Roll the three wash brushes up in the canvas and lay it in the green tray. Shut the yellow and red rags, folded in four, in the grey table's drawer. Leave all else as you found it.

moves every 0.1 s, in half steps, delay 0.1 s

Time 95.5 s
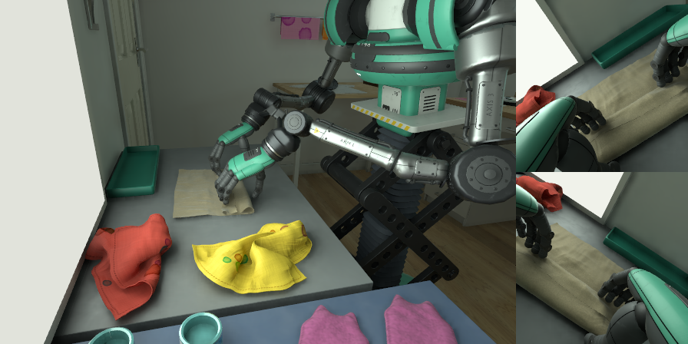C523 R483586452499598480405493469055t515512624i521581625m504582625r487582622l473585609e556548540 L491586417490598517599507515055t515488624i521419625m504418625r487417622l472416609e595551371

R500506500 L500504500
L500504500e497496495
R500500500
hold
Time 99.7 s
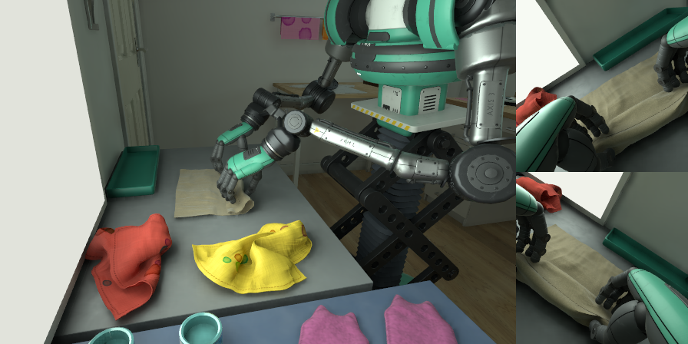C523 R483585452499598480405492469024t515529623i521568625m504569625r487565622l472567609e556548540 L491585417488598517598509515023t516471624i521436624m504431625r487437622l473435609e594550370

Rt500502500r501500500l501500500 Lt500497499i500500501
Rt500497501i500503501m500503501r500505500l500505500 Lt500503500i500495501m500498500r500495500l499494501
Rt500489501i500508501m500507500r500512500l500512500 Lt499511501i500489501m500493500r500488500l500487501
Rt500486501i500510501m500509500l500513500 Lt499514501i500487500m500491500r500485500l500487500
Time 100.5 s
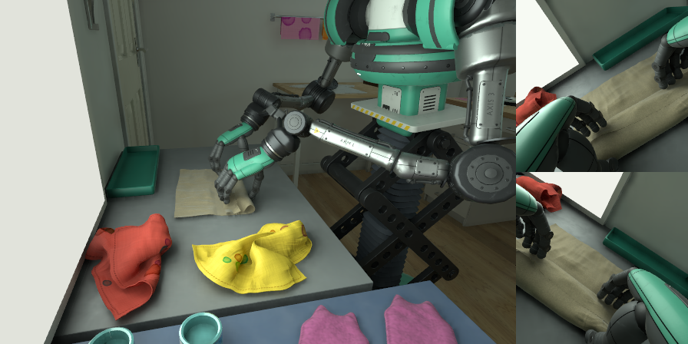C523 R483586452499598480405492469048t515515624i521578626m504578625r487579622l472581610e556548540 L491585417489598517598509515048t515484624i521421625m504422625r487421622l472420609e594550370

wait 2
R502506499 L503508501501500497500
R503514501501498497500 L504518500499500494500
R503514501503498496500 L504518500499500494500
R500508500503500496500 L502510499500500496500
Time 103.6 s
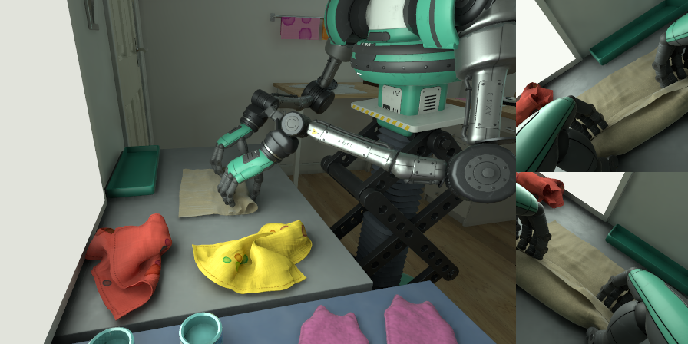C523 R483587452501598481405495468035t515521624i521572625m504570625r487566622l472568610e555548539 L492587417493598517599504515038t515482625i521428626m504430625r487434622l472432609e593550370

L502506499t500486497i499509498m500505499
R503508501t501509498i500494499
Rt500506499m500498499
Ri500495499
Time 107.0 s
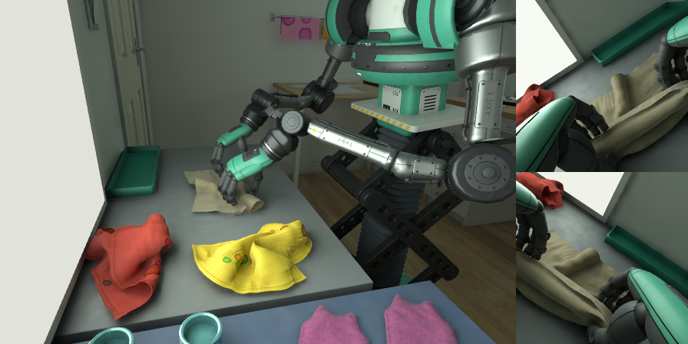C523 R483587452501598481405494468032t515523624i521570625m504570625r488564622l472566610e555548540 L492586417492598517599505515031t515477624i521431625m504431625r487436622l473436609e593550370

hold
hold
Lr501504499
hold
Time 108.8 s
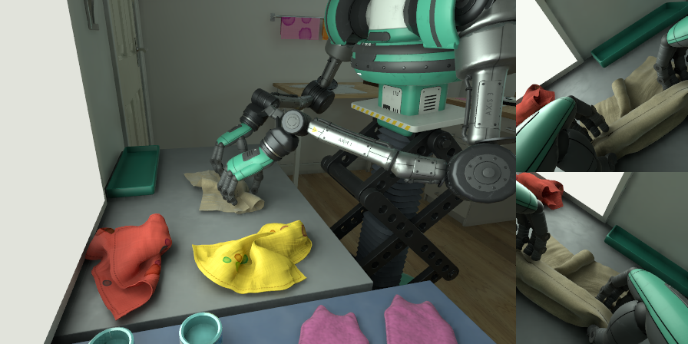C523 R483586452501598481405494468032t515523624i521570626m504569625r488564622l472566610e555548540 L492586417492598517599505515031t516477624i521432626m504431625r487438622l473436609e593550370

Rm500496499
Rr500499500
Rt501512497i500492498m500496499l500499500
Rt501508499i500493499m500497500r500498500
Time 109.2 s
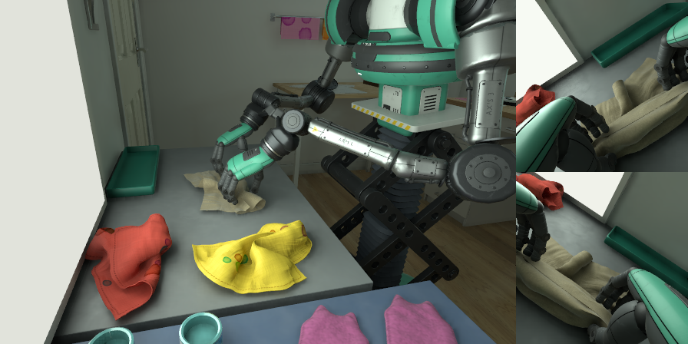C523 R483586452500598481406494468029t515525624i521569626m504569625r488563622l472566610e555548540 L492585417491598517599506515028t515476624i521435625m504432625r487438622l473436609e593550370

Rt501506499i500494499 Lm500504500
Ll500501500
Rt501507499i500494499l500499500
Rt501508498m500496499
Rt501509498i500493499
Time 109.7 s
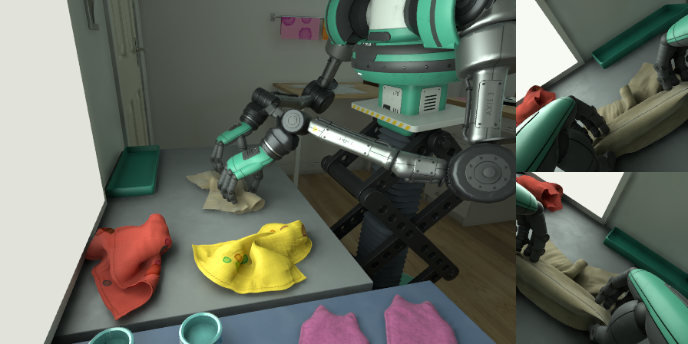C523 R483586452500598481406493468026t515527624i521568625m504568625r488562622l472564610e555548540 L491585417491598517599506515026t515475623i521435625m504432625r487438622l473437609e593550370

Rt501505499i500497500m500499500r500504500l500503500 Lt501494500i499500500m500502500r500497500l499496501
Rt500494500i500505500m500507500r500512500l500512501 L504520500t500504500i500492500m500494500r500490501l499488501
R504516500t500486500i500512500m500513500r500514500l500517500 Lt500512501i500484500m500488500r500485501l500483501
Rt500485500i499513500m500513500r500516500 Lt500514500i500484500m500487500l500484500
Rt500488500i499511499r500511500l501510499 L503508501t500512500i500488500m500489500r500488499l501489499
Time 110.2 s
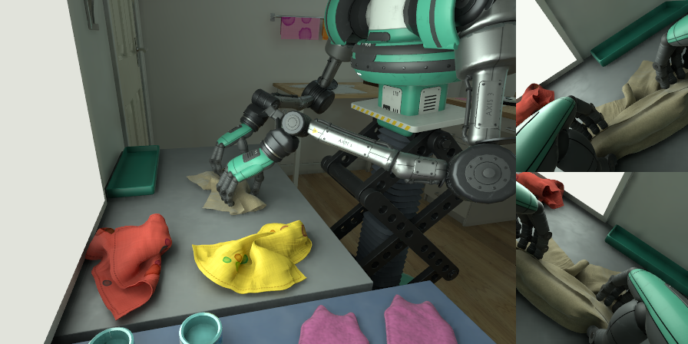C523 R483587452501598481405495468047t515517624i521579626m504580625r487576622l472579610e555548539 L492587417493598517599504515047t515484624i521421625m504422625r487426622l472420610e594550370

R503502501m500503500 Lt500506500i500495500r500489499
Rt500495500i500501500 Lt500502500i500499500r500490499
Rt500496500 Li500502500r500496500
Lt500499500r500501500
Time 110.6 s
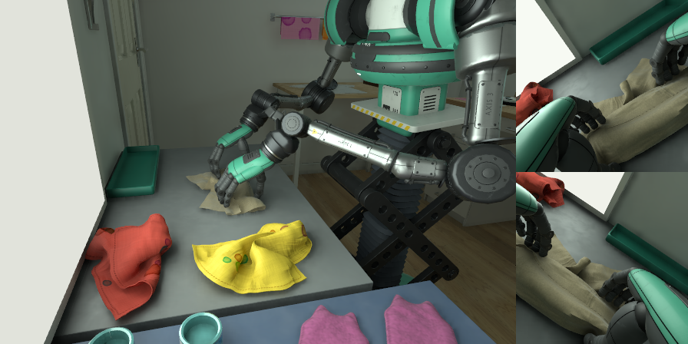C523 R484587452502598482405496468057t515511624i521583625m504582625r487582622l473584610e555548539 L492587417493598517599504515058t515490624i521417625m504416625r487415621l473415609e594550370

R500496500i500499500 L500496500m501500500
R500490500498500501500 L498490501
R500478500t500501500 L497480499m500501500
R498472501t500502500 L497472499m500502500
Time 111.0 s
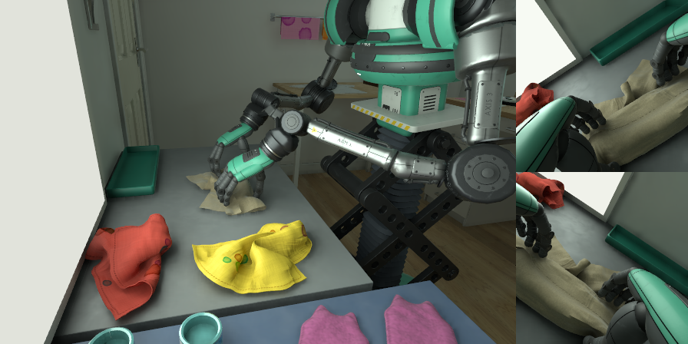C523 R484585452502598481405495468059t515509624i521582625m504582625r487582622l473584610e555548540 L492585417494598517599504515057t515489624i521418625m505416625r487417621l473415609e593550370

R495466504503500501500t500503500 L497468495498500501500
R493466508506500499500 L495468489495500498500
R489468510511502499500 L495470485491500495500
R486470513511502499500 L494470483490500494500
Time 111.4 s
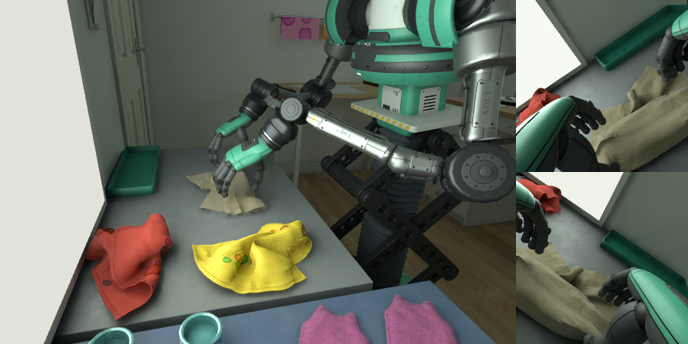C523 R482578454501599486405497468056t515511624i521582625m504582625r487582622l473584610e552547539 L491578415495599513599503515056t515489624i521418625m504418625r487417621l473415609e590549369

R486470513511500499500 L496470482490500494500
R486472513511500499500 L496472482490500494500
R491478509508500498500 L496480487493500495500
R494486505506500499500 L496486491
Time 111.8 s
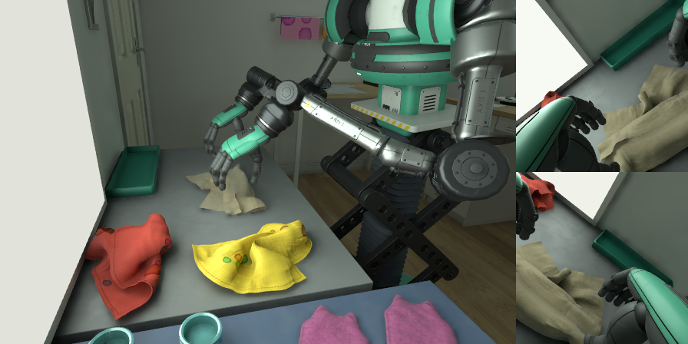C523 R480573457502600492405500468056t515511624i521582625m504582625r487582622l473584610e547546538 L490573411499600508599500515056t515489624i521418625m504418625r487417621l473415609e585548368

R497494504 L500494496499500498500
hold
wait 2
Lt500501500i499499500m500501500
Lt500505501i498493501m500511497r500506499l500502500
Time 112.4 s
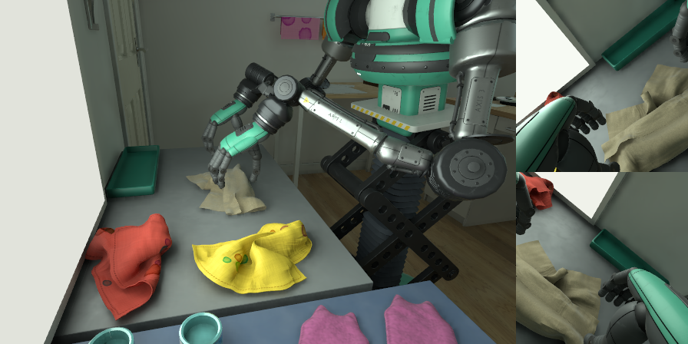C523 R479572457502600493405500468056t515511624i521582625m504582625r487582622l473584610e546546538 L490572411500600507599499515056t515489624i521418625m504418625r487417621l473415609e585548368

Lt500514501i496484501m500526482r501526489l502518499
Lt500520500i495480499m501534464r502538469l505538485
Lt501518498i496484497m502527460r502535455l506544461
Lm502513471r502517457l504528456
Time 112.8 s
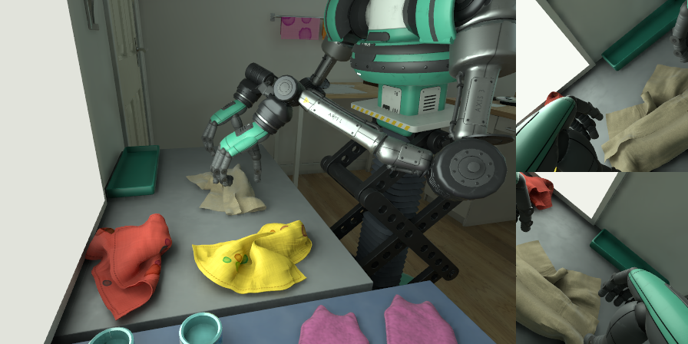C523 R479572457502600493405500468056t515511624i521582625m504582625r487582622l473584610e546546538 L490572411500600507599499515069t515508624i516397625m505453592r489455592l478454594e585548368

Ll501507468
Lm500502493r500500490l500499488
Lm500500495l501500496
Rt500499500i500501500m500499500 Lr500500499l501500498
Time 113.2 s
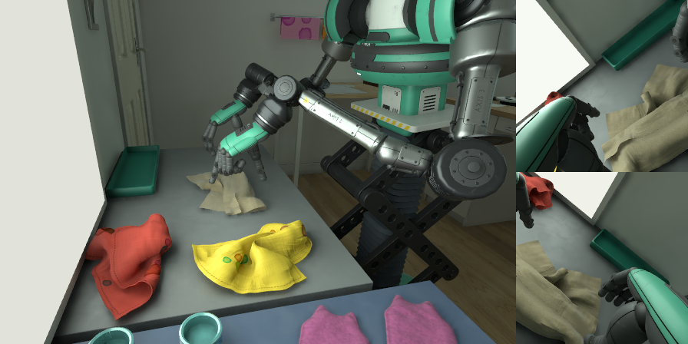C523 R479572457502600493405500468056t515511624i521582625m504582625r487582622l473584610e546546538 L490572411500600507599499515070t515512623i515397624m506457577r490460567l478461563e585548368

Rt500494501i499507501m500489497r500494498l500499500
Rt500486501i497515501m500474482r501476489l502483498 Ll500500498
Rt500480500i495520499m501466464r502459465l505461485 Ll500500498
Rt500483498i495516497m502473459r502465451l506458463
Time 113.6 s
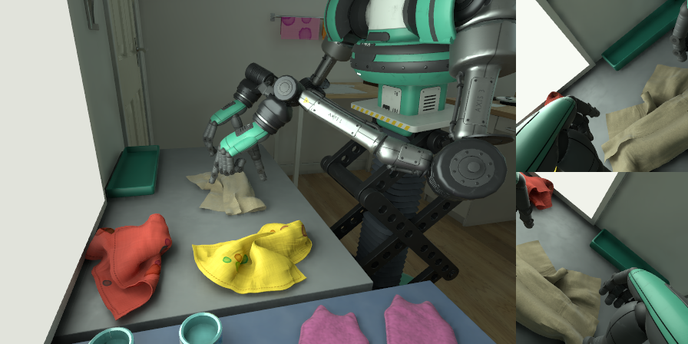C523 R479572457502600493405500468064t515498625i518597626m504556607r488557609l474565607e546546538 L490572411500600507599499515071t515512623i515397624m506456574r490460566l479462561e585548368

Rm502487471r502482460l504474454 Ll500499499
Rt500495499i499503499r501497480l502492469
Rm500499493
Rm500500495r500501496l500500495
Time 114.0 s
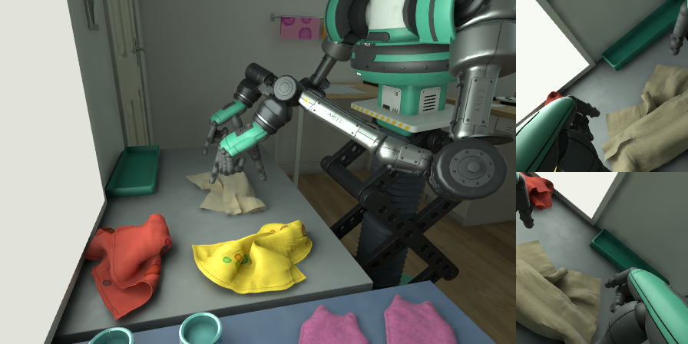C523 R479572457502600493405500468072t515488623i515606623m506544579r490539570l479539564e546546538 L490572411500600507599499515071t515512623i515397624m506456574r490460566l479461560e585548368

Rr500500498l500500498
R499500498500496500500t500505502i500495502r500501497l500500497 L500500500500504500500t500495501i500506501
R496500497500492500500t500511502i500489502 L497498499498508501500t500489501i500511501
R492500497500486500500t500511501i500489501 L495498494498514501500t500488501i500512500
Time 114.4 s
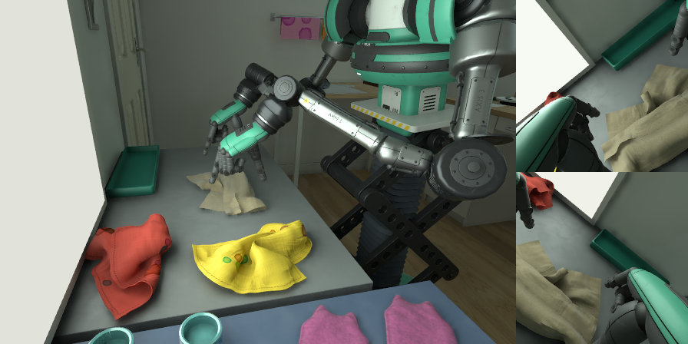C523 R479572457502600493406500466069t515490624i515603625m506544574r490540567l479539561e546545538 L490572411500600507599499513066t516510624i515401626m506456574r490460566l479461560e585548367

R487500495501476502500t500512500i500488500 L491498491498522501500t500487500
R481502494501468502500t500510500i500489500 L489498487498530501500t499487500i499507499
R480502492501464502500t500511500i500488500 L489498487498534501500t499487500i499511500
R480502492501464502500t500513500i500488500 L489498487498534501500t500487500i500513500
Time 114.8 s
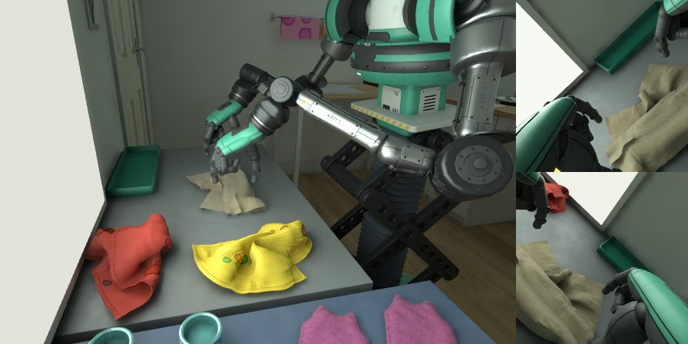C523 R476573456502600495415499447043t515506625i515585626m506544574r490540566l479539560e542543540 L488572408500600505600500492041t515491624i515415625m506456574r490460566l479461560e583545362

R482502491501464502500t500511500i500489500 L490498489498534501500t500489500i500512500
R481502494501464502500t500510500i500495500 L489498487498534501500t500499500i500502500
R481502494501464502500t500507500i500495500 L488496488498534501500t500495500i500505500m500500498r500500499l500500499
R480500492501464502500t500502500i500496500 L488496488498534501500t500499500i500503500m499500500r500501500l501500500
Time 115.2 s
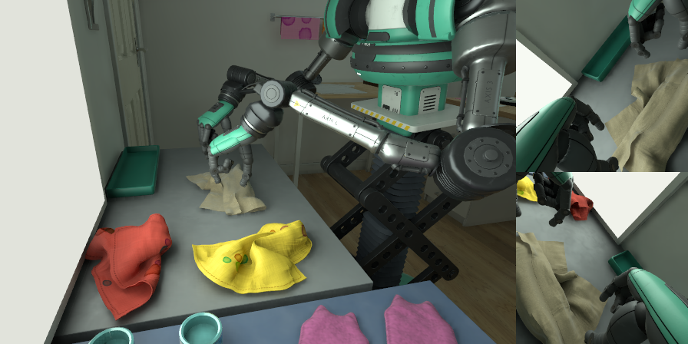C523 R472573454502600496430499429027t515518625i515576625m506544574r490540566l479539560e536539541 L486572406501600503596500471028t515484624i515424625m506456574r490460566l479461560e581541358

R480502492501464502500t500502500 L490498489498534501500t500497500m500500501r500501500
R480502492501464502500t500503499i500495499l500501499 L489498487498534501500i500502500m500500501r500500501
R483502493501464502500t500502500i500499500 L490498489499534503500t501494499i501506499m500500499r500499499l500500499
R482500491501464502500 L490498489498534501500t500499500i500501500m500499500r500499500l499500500
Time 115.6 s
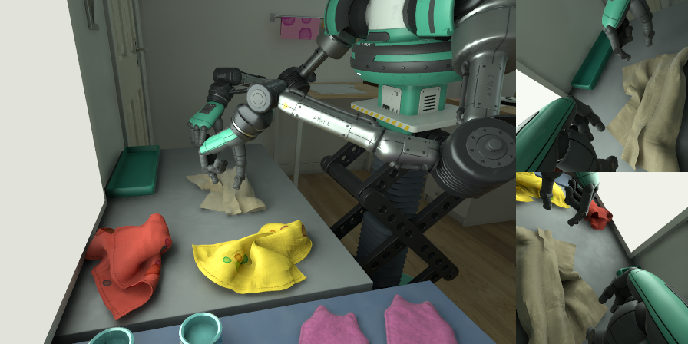C523 R468574453501600498451499413021t515521624i515571625m506544574r490540566l479539560e530536539 L483571404501600502586500448024t515481624i515427625m506457574r490460566l479461559e578537354

R482502491503464501500 L489498487498534501500t500495499i500505499m500500499r500500499l500500499
R480502492503464501500 L489498487498534501500t500501500i500497500m500500501r500500501l500500501
R483504493500464500500 L490498489498534501500i500498500
R488506493500464500500 L491498491498534501500
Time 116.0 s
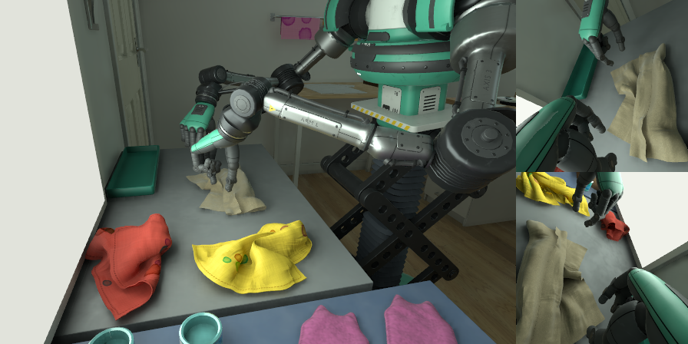C523 R464574451501600500475500403021t515521625i515572626m506544574r490541566l479539559e524534534 L481571401500600500570500429019t515478624i515430625m506457574r490460566l479461559e573534353

R490510494500464500500 L493500490500532500500
R492512493500464500500 L493502490500530500500
R494512492500464500500 L494504492500530500500
R496512491500464500500 L494504492500530500500
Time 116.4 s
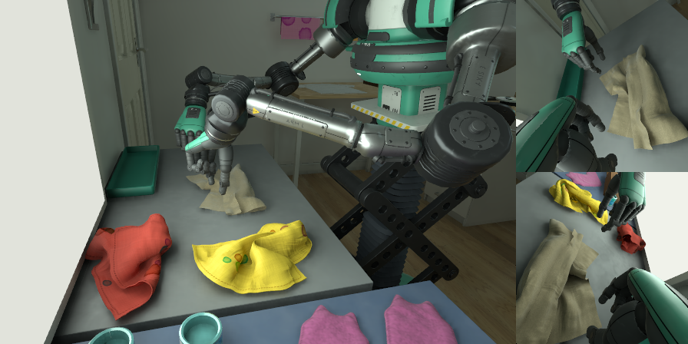C523 R462577449501600500501500400021t515522625i515572626m506544574r490541566l479539559e520532528 L479571399500600500552500415021t515479624i515428625m506457574r490460566l478461560e568532354

R496514491498464501500 L496502491500530500500
R496514491498464501500 L494502492500530500500
R496514491500464500500 L494504492500530500500
R494514492500464500500 L494504492500530500500
